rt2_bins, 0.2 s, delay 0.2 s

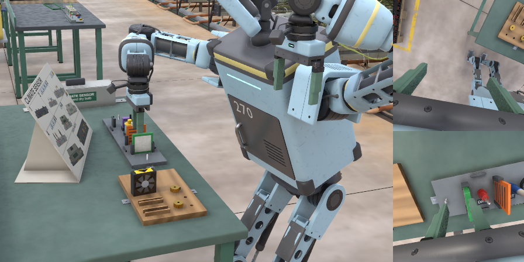R 379 -258 117, 0 -1 -100, -15 -99 0, 37. L 282 367 403, 0 0 -100, 0 -100 0, 110. Base. Camera 1077 1249 754, -49 -79 -36, -86 51 4

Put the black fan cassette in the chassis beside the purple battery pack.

0 140 161 130 128 126 129 167 128 128 128 128 128 128 0 128 128 128
